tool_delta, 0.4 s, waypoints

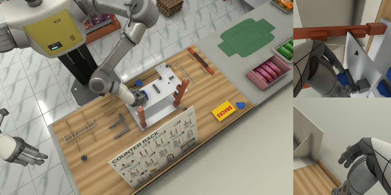R -436 643 28, 40 88 -24, 76 -47 -46, 57, tips 13 14 134, 26 87 136, 6 88 136, -11 44 72. L -35 741 314, 66 61 43, -55 1 84, 20, tips 14 -25 134, 16 -73 134, 7 -49 67, -11 -47 60. Base. Camera 1701, -2 92 38, 100 2 0

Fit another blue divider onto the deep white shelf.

R500500500500500500499t500500500i500500500m500501500r500500499 L500500501500500500508t499508500i500488501m500500509r500504508 B500500500
